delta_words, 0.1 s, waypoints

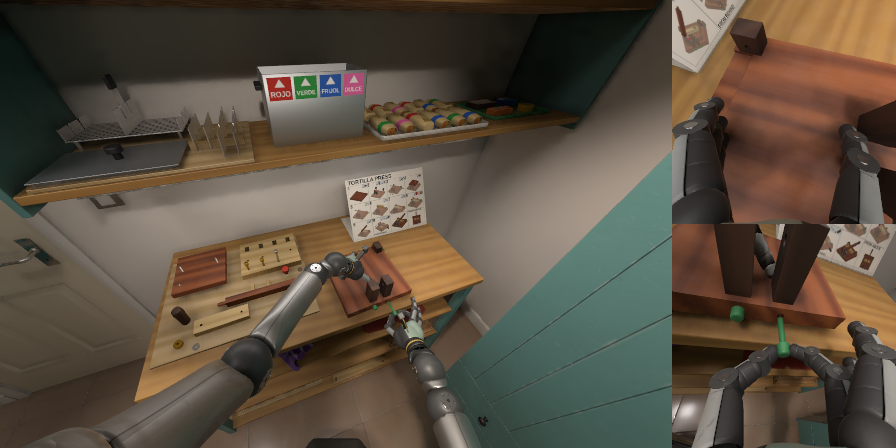R 214 766 384, -9 49 87, 89 -36 29, 8, tips 0 -14 144, 23 78 145, 0 12 146, -23 79 145. L 109 732 553, 48 75 46, 59 11 -80, 126, tips 0 76 145, 23 -74 146, 0 -74 147, -23 -74 146. Base. Head 0 41. Camera 797, 0 66 75, 100 0 0

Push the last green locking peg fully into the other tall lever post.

R right 0 tipright 1 close 8t500526486i500501500m500461474r500500500 L down 7 tipaway 0 close 1t500499500i500500500m500500500r500501501 B500500500 E499500
